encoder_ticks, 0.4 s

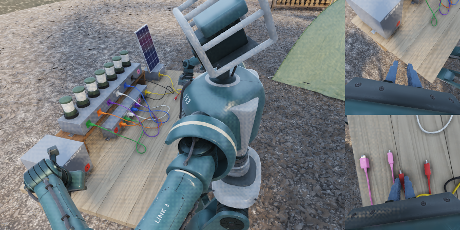R joints 78 87 -116 67 128 -67 -126, 300 -584 18, -1 38 -93, 100 2 0, 12. L joints 82 83 -78 114 106 -70 -36, 417 309 222, 21 -42 -88, -91 -42 -1, 25. Torso joints 417. Base. Camera -23 609 813, 27 -75 -61, -95 -30 -5
2934,3037,734,2808,3500,1284,609,12,2978,2993,1156,3347,3257,1250,1635,25,417,0,0,2048

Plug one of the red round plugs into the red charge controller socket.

2996,3132,823,2982,3387,1237,816,0,2978,2993,1156,3347,3257,1250,1635,25,417,0,0,2048
